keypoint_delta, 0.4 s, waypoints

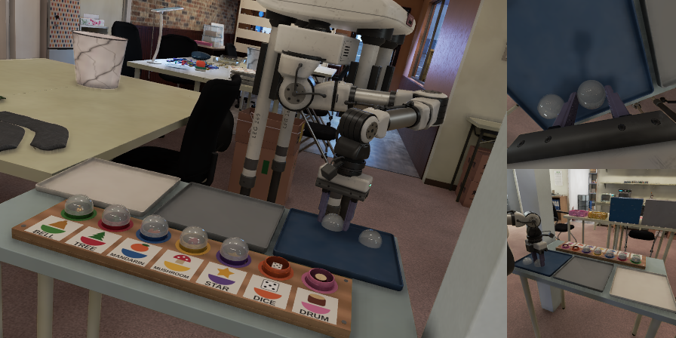R 253 380 859, 0 100 0, -89 0 45, 49. Base. Camera 411, 6 32 95, 98 -17 0

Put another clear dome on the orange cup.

R469449452496500502504500498 B500500500
